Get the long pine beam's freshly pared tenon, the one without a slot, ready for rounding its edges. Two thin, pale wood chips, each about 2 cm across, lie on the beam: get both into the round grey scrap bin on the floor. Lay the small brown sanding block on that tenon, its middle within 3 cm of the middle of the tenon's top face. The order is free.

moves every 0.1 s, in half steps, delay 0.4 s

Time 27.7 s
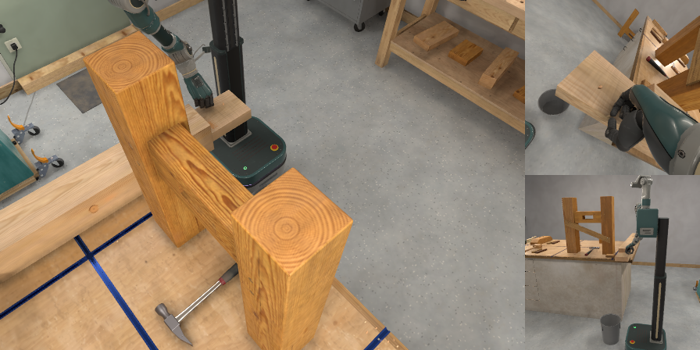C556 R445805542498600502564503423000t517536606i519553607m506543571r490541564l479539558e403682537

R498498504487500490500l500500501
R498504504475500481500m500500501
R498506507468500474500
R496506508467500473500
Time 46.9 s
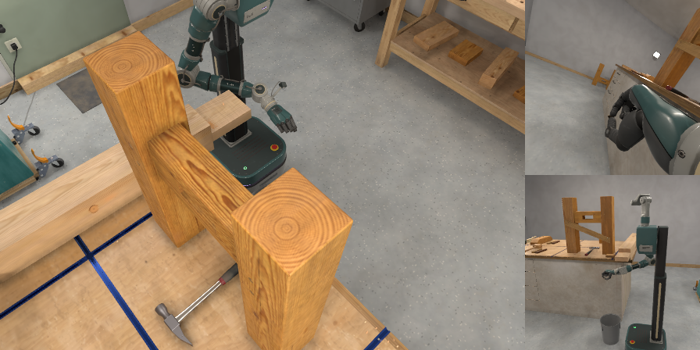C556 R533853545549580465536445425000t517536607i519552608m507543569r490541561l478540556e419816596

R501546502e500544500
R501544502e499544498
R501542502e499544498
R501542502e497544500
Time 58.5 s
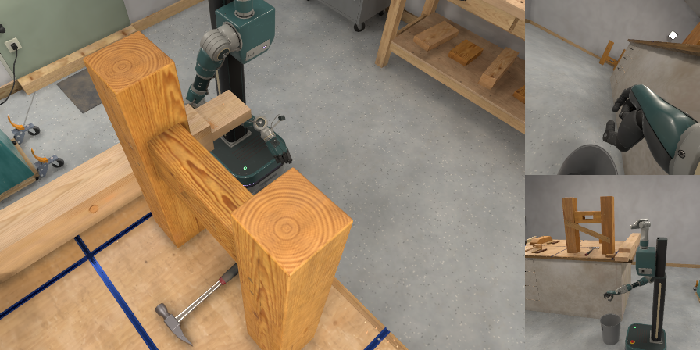C556 R529907549537589473543458420009t518530607i518564608m507543574r490540566l478539560e420858597

R500456500e498454501
R501454502e498454501
R501454502e499454498
R501456502e499454498
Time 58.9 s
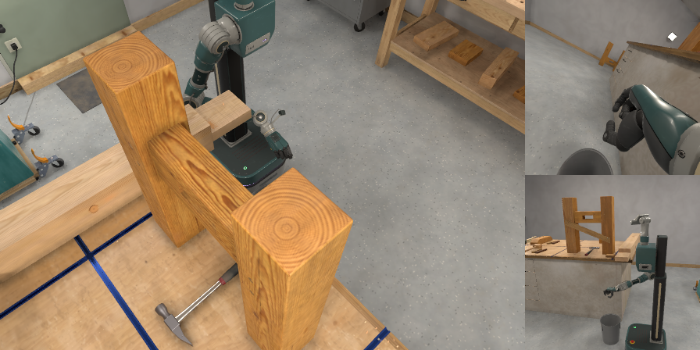C556 R529898549537589473543458420009t518530607i518564608m507543574r490540566l478539560e420849596

R501454502e497454500
R501454502e498454501
R501454502e498454501
R501454502e497454500
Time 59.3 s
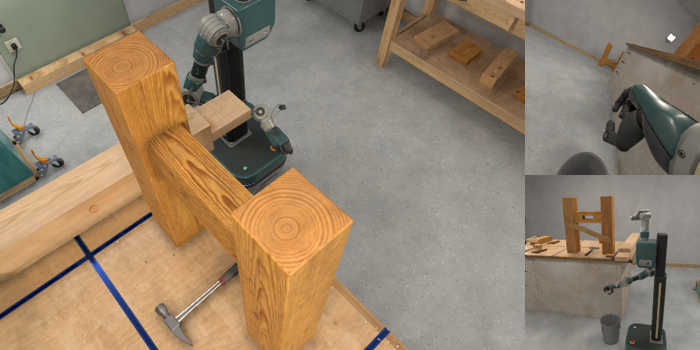C556 R529889549537589473543458420009t518530607i518564608m507543574r490540566l478539560e420840596

R501454502e497454500
R500454500e497454500
R500456500e497454500
R500454503e497454500
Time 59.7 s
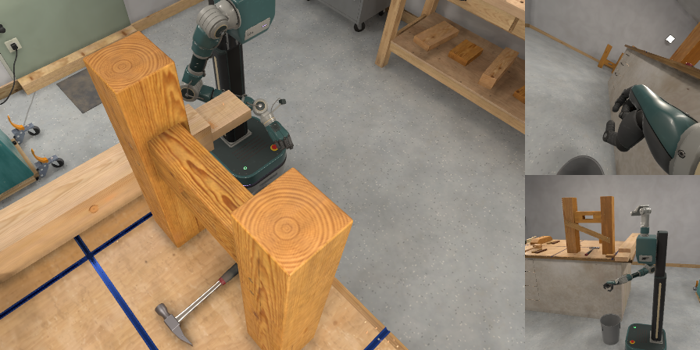C556 R529880549537589473543458420009t518530607i518564608m507543574r490540566l478539560e420831597

R500454503e497454500
R501456502e498454501
R501456502e500454500
R501454502e499454498
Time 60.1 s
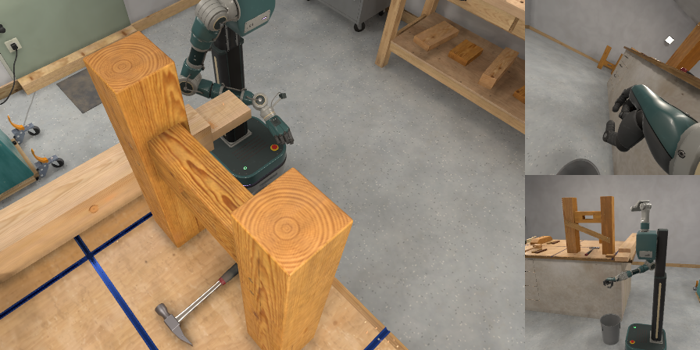C556 R529871549537589473543458420009t518530607i518564608m507543574r490540566l478539560e420822597

R501452502e499454498
R501452502e499454498
R501454502e497454500
R501456502e497454500
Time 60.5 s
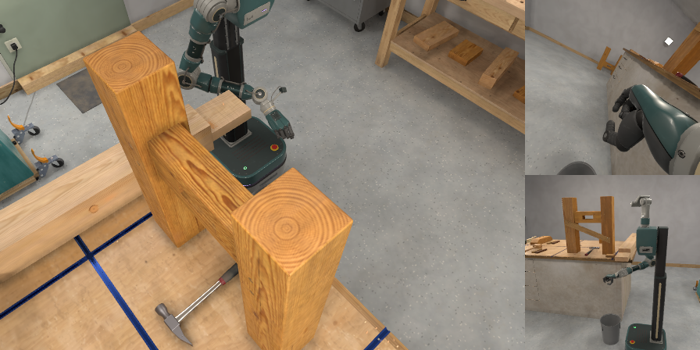C556 R529862549537589473543458420009t518530607i518564608m507543574r490540566l478539560e420813597

R501456502e497454500
R501456502e498454501
R501454502e497454500
R500456503e497454500
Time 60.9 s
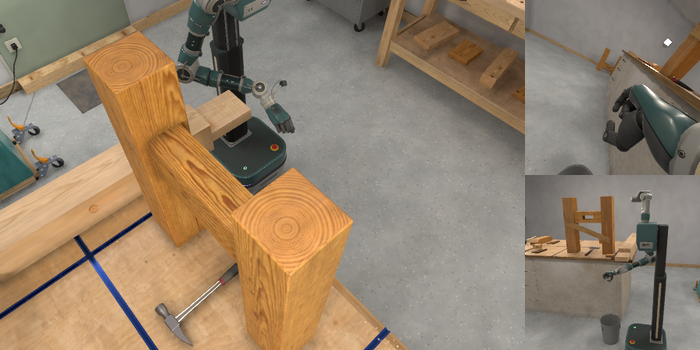C556 R529853549537589473543458420009t518530607i518564608m507543574r490540566l478539560e420804596

R500454503e497454500
R501456502e498454501
R501456502e500454500
R501460502e500454500
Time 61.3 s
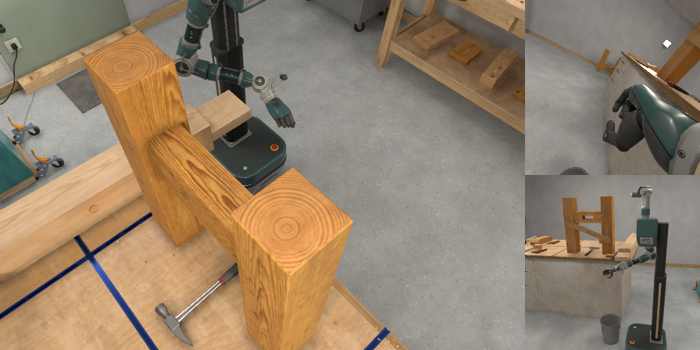C556 R529844549537589473543458420009t518530607i518564608m507543574r490540566l478539560e420795596

R501466502e500454500
R501472502e500464500
R501480502e498478501
R500488503e497488500
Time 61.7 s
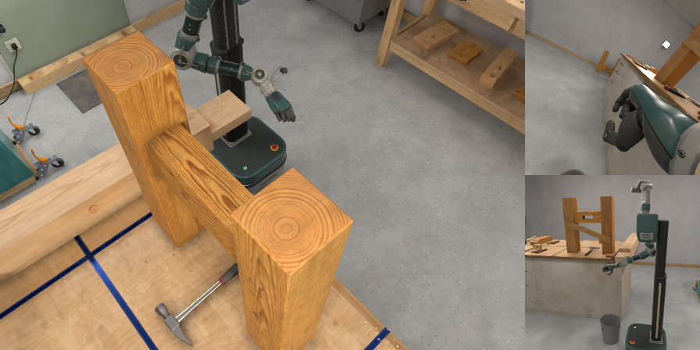C556 R529835549537589473543458420009t518530607i518564608m507543574r490540566l478539560e420786597

hold
hold
R501498502
hold
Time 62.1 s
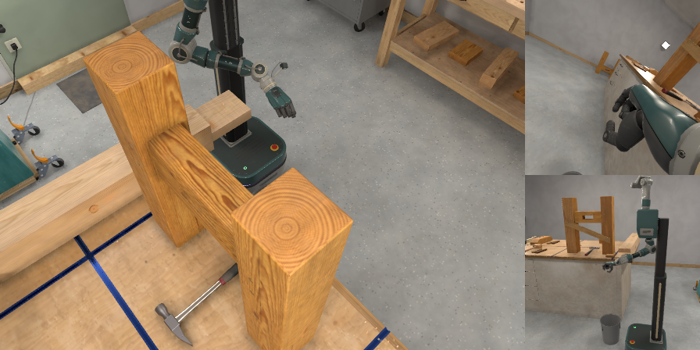C556 R529830549537589473543458420009t518530607i518564608m507543574r490540566l478539560e420780597

hold
R498496501500498500500
R492484503497492502500
R484470502496484505500
R474454502493474510500
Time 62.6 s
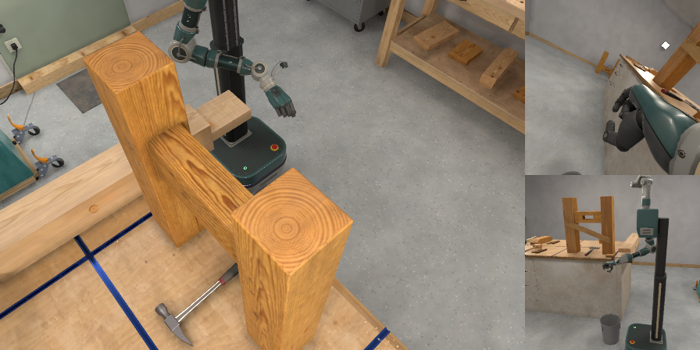C556 R529830549537589473543458420009t518530607i518564608m507543574r490540566l478539560e420780597

R467442503492466513500
R461438505491460514500
R458440504492460513500
R457444503491460514500e441412399
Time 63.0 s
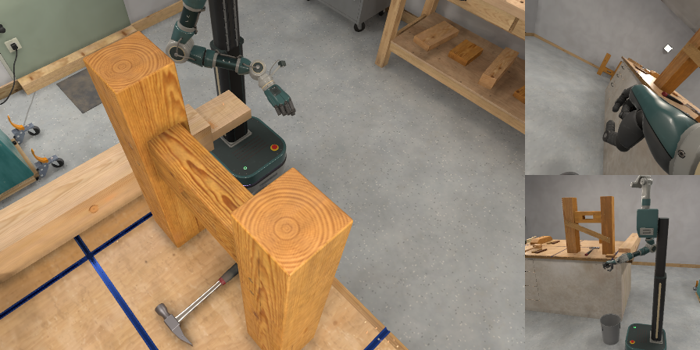C556 R527826549537589474549458424009t518530607i518564608m507543574r490540566l478539560e414777591

R456446501491462514500
R453450498491462514500
R450452498494462515500
R435450494498464517500
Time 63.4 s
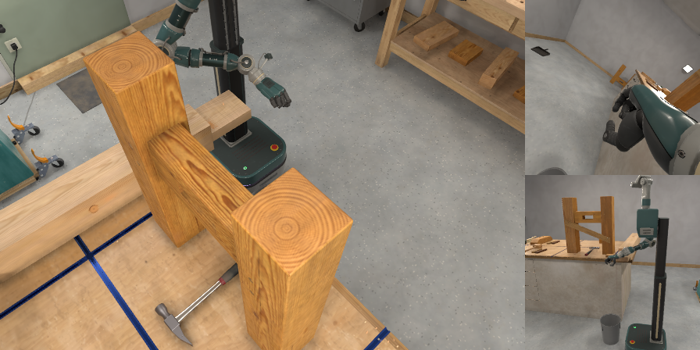C556 R518814550534591478571460442009t518530607i518564608m507543574r490540566l478539560e401762573

R419446489502466519500
R402450484505466519500
R397456480506468521500
R398468482506470521500
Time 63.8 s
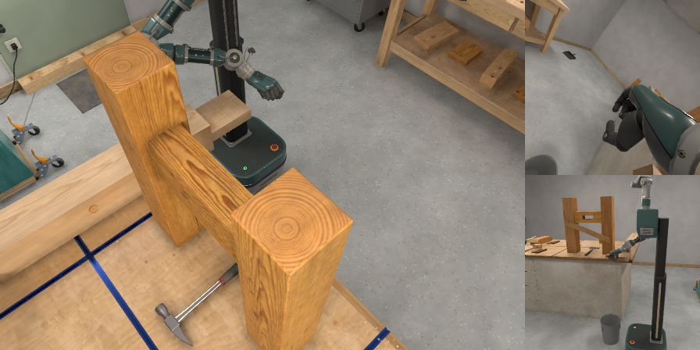C556 R508804549530594481587465466009t518530607i518564608m507543574r490540566l478539560e393739556

R403478481506470521500
R404488480507470522500
R404494480508470524500
R412506484507470522500
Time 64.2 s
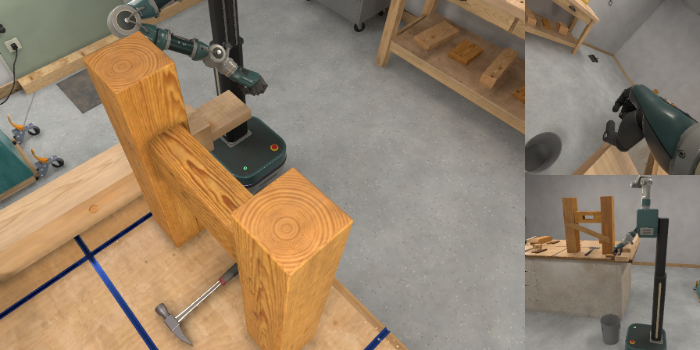C556 R488795546520597489597478486009t518530607i518564608m507543574r490540566l478539560e391699544

R426520486505472519500
R454532492505478516500
R485538497504484512500
R503530500
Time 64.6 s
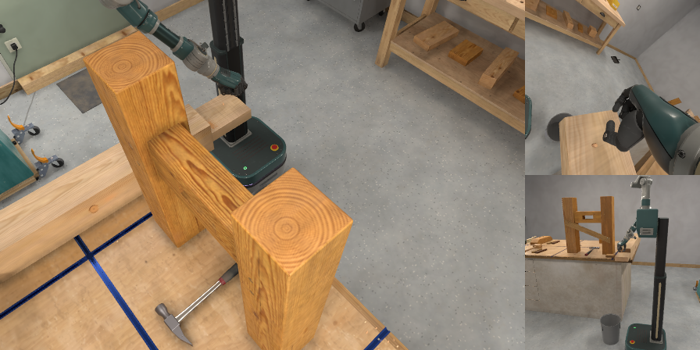C556 R468793542507600496600493506009t518530607i518564608m507543574r490540566l478539560e388685550

R504514502500496503500
hold
hold
hold
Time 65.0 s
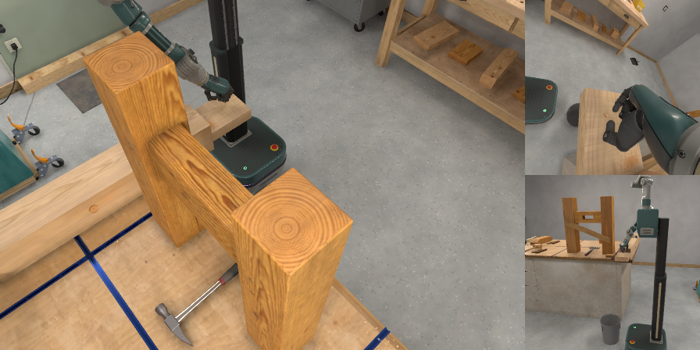C556 R459800540497600499598503520009t518530607i518564608m507543574r490540566l478539560e388689549

hold
R504500502
hold
R505502504
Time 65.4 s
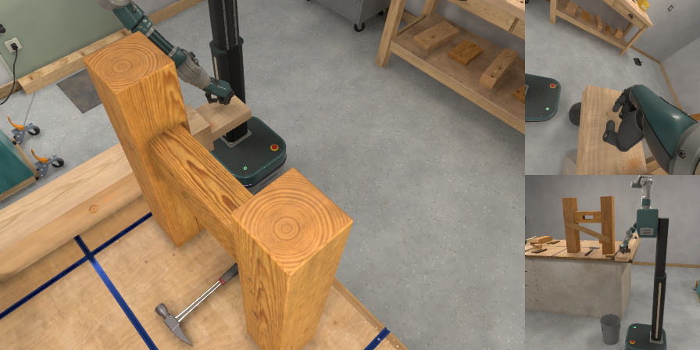C556 R459800540497600499598503521009t518530607i518564608m507543574r490540566l478539560e388689549

R508504504
R511506504
R512508503
R511510504
R506510505
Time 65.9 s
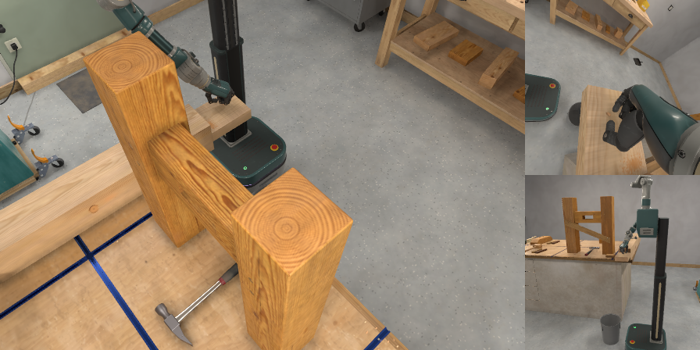C556 R460801540497600499598503521009t518530607i518564608m507543574r490540566l478539560e388690548

R502508503
R502508503
R504510502
R504510502
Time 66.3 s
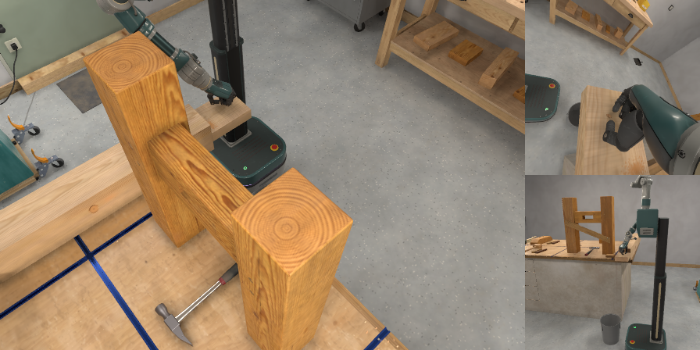C556 R461803541497600499598503521009t518530607i518564608m507543574r490540566l478539560e389692547

R502510503
R502508503
R502498503
Ri500501502
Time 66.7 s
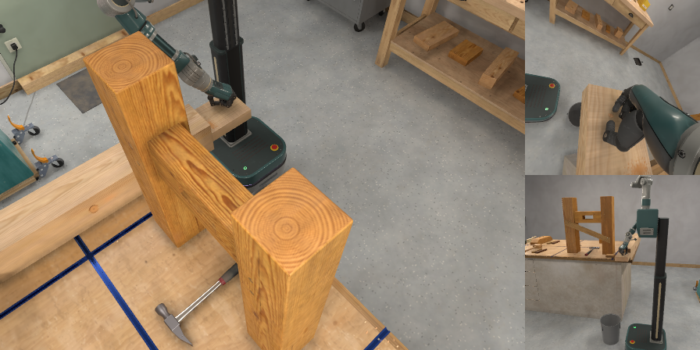C556 R461805540497600499598503521009t518530607i518564608m507543574r490540566l478539560e389694547

hold
hold
hold
hold
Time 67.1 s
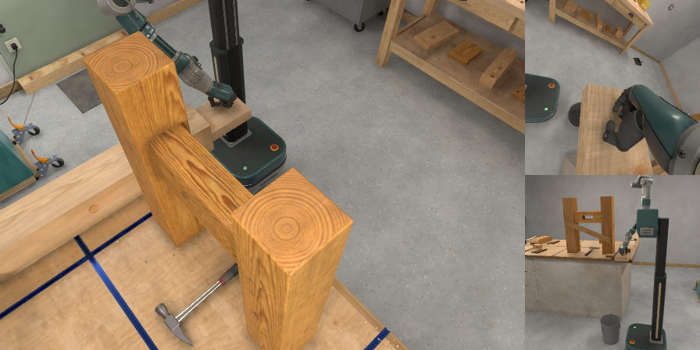C556 R461805540497600499598503521009t518530607i518564608m507543574r490540566l478539560e389694547

R501500504t500505500i500496500
R502500506i500495500
Ri501495500
R505500506t500502500i501495500
Ri501495500
Rt500501500i500495500
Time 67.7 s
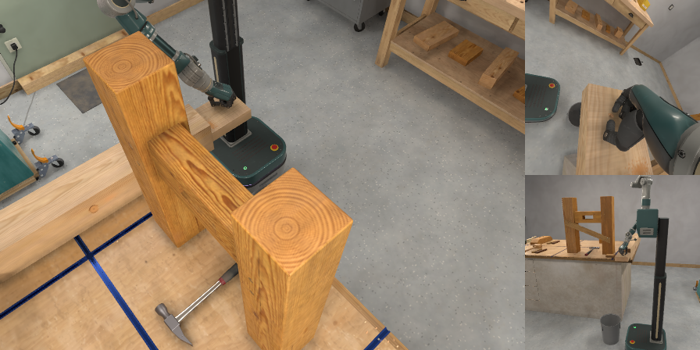C556 R461805541497600499598503521004t518533607i518561608m507543574r490540566l478539560e389694547

R502500503t500502500i500495500
Rt500503500i500496500
Rt500499500i500499500
R502502503t500500499i500499499m500500499r500500499l501500499
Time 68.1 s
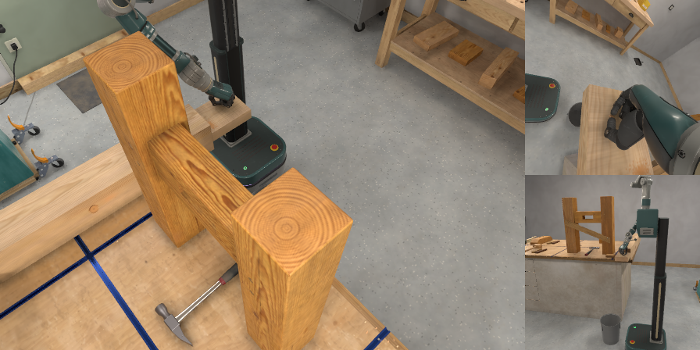C556 R462805541497600499598503521000t518536607i519555608m507543574r490540566l478539560e389694547

Rl501500498
Rt500502499i500498499m500500498r500500498
R502500503500502500500
R498500504500508500500l500500499
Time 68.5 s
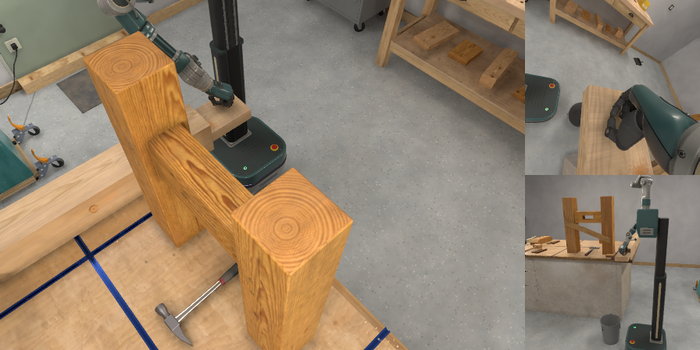C556 R461805541497600499598503521000t517536607i519553608m507543574r490540566l479539560e389694547

R494500502500518500500
R487500502500528500500
R484502502500536500500
R484502502498540501500
R484500502498542501500
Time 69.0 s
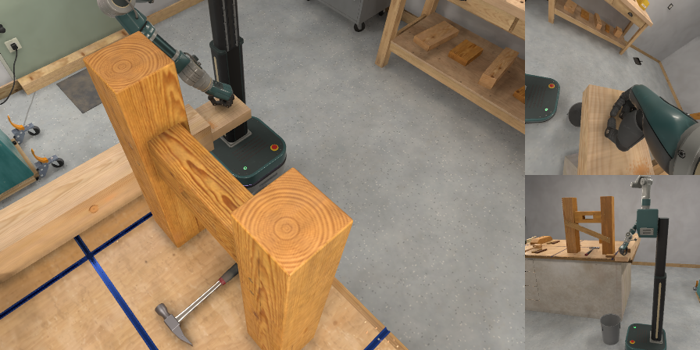C556 R461805541497600499598503517000t517536607i519553608m507543572r490540564l479539558e389693547

R484500502500542500500
R484500499500542500500
R483502501500542500500
R483502501498540501500
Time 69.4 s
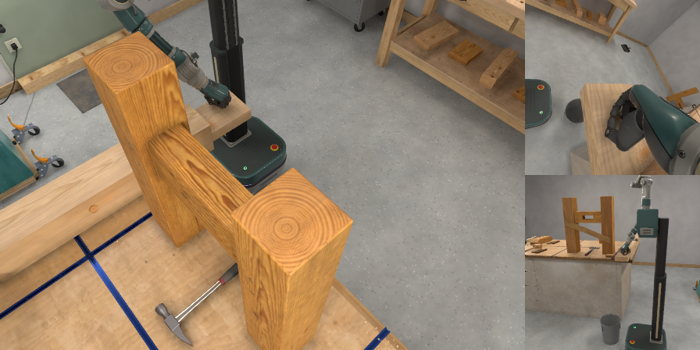C556 R457805541497600500600503492000t517536607i519553608m507543572r490540564l479539557e390687547

R483500501498540501500
R481500502500540500500
R483502501500542500500
R483502501500540500500
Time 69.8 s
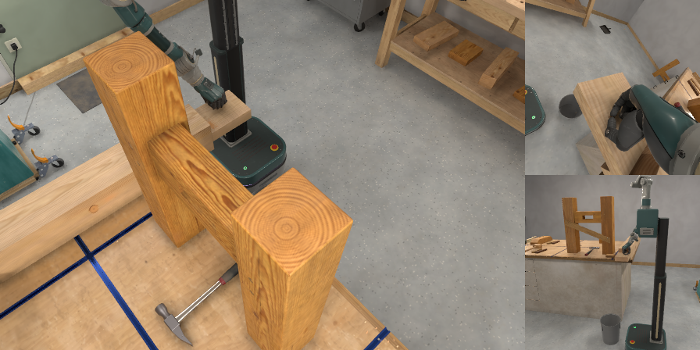C556 R453805540497600501593503464000t517536606i519553608m507543572r490540564l479539557e391685547

R484502502500536500500
R486500501498532501500
R490500500498524501500
R494502502500516500500
